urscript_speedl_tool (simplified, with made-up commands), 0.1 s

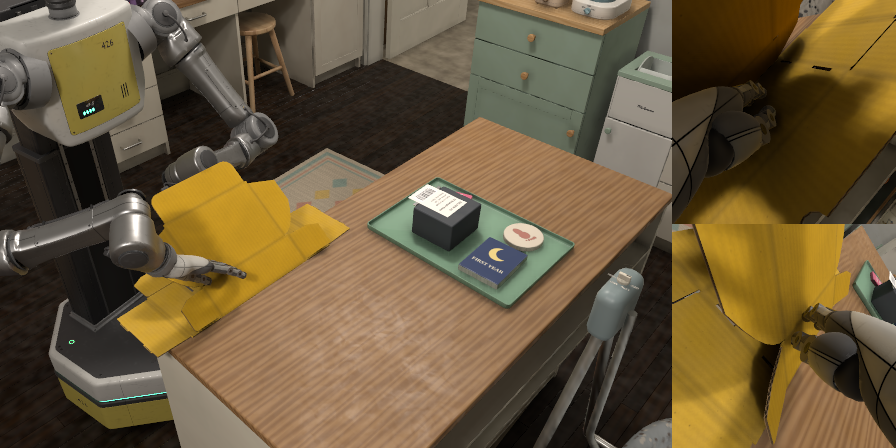R -289 937 930, 11 97 -20, 58 10 81, 40, tips 30 104 102, 29 155 104, 5 166 110, -19 157 105. L -280 1006 1137, 5 99 -12, -43 13 89, 39, tips 31 -105 99, 29 -155 105, 5 -166 110, -19 -157 105. Base. Camera 1822, -1 62 79, 100 1 0

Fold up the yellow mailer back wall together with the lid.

right: speedl(in_tool([-0.002, -0.003, -0.003, -0.03, 0.02, -0.03]), a=5)
right: rq_move(194)
right: set_thumb([0.000, 0.000, 0.000])
right: set_index([0.000, 0.000, 0.000])
right: set_middle([0.000, 0.000, 0.000])
right: set_ring([0.000, 0.000, 0.000])
left: speedl(in_tool([0.000, 0.000, 0.000, 0.00, 0.00, 0.00]), a=5)
left: rq_move(117)
left: set_thumb([0.000, 0.000, 0.000])
left: set_index([0.000, 0.000, 0.000])
left: set_middle([0.000, 0.000, 0.000])
left: set_ring([0.000, 0.000, 0.000])
set_base([0.000, 0.000, 0.00])
